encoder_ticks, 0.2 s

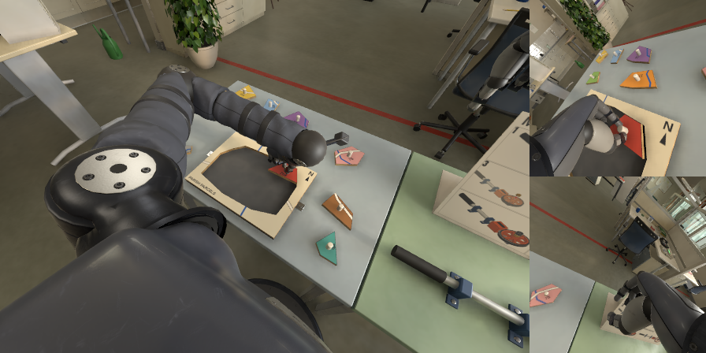R joints 104 12 -81 80 -112 90 -114, 611 13 331, 0 0 -100, 100 0 0, 12, tips 15 28 124, 16 66 126, 6 43 74, -10 40 66, -21 39 60. L joints 71 55 -92 128 46 -111 138, 420 282 53, 0 0 -100, -40 -92 0, 2, tips 15 -34 124, 16 -58 126, 7 -44 67, -10 -41 59, -21 -41 53. Torso joints 561. Base. Head 45 55. Camera 101 51 561, 40 41 -82, 71 -70 0
3235,2189,1130,2955,769,3072,745,12,15,28,124,16,66,126,6,43,74,-10,40,66,-21,39,60,2855,2673,1000,3505,2574,782,3615,2,15,-34,124,16,-58,126,7,-44,67,-10,-41,59,-21,-41,53,561,0,0,2048,2562,2675

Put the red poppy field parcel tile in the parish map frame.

3235,2189,1131,2955,769,3073,746,12,15,27,125,15,66,126,6,44,74,-10,40,66,-21,39,60,2853,2664,990,3508,2558,765,3618,0,16,-42,122,17,-51,124,6,-44,66,-10,-41,59,-21,-41,53,561,0,0,2048,2562,2675
